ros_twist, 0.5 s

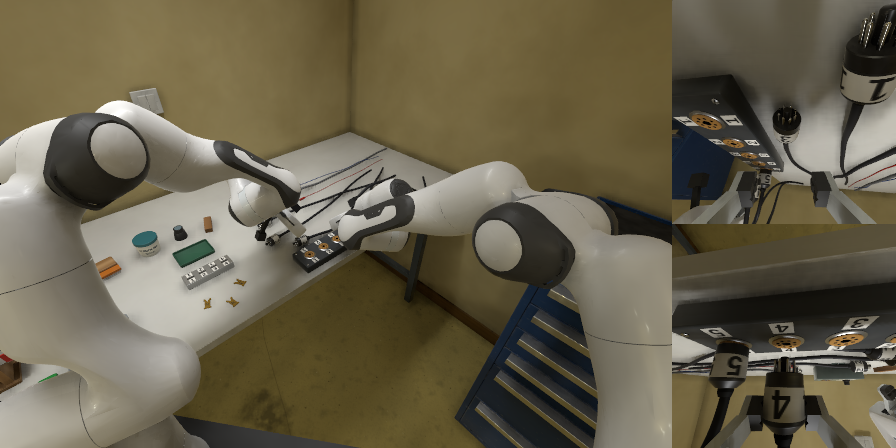R 729 83 927, 51 47 -72, -67 74 0, 31. L 669 255 921, 27 -43 -86, 75 65 -9, 45. Camera -78 13 1528, 78 12 -61, 15 -99 0

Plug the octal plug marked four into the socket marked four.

right_twist: {linear: {x: 0.003, y: 0.009, z: -0.026}, angular: {x: -0.02, y: -0.07, z: -0.04}}
right_gripper: {position: 0.000}
left_twist: {linear: {x: -0.001, y: -0.004, z: -0.105}, angular: {x: 0.00, y: 0.00, z: 0.00}}
left_gripper: {position: 0.040}
